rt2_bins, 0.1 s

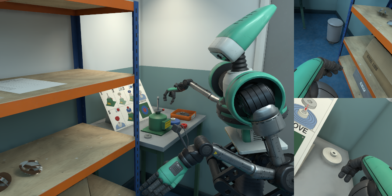R 364 -718 104, 26 -9 -96, 71 -65 26, 44, tips 15 17 124, 24 76 125, 6 76 125, -10 41 66, -21 39 60. L 415 304 76, 53 -48 -71, -54 -83 16, 96, tips 15 12 123, 21 -106 124, 4 -106 125, -13 -107 122, -28 -104 102. Base. Camera 369 1079 569, 8 -97 -24, -100 -9 0

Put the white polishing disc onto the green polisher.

0 128 128 128 128 128 128 137 128 128 128 128 128 128 128 128 128 128 128 128 128 128 128 128 128 128 128 128 128 0 128 128 128 128 128 128 128 128 128 128 128 128 128 128 128 132 109 134
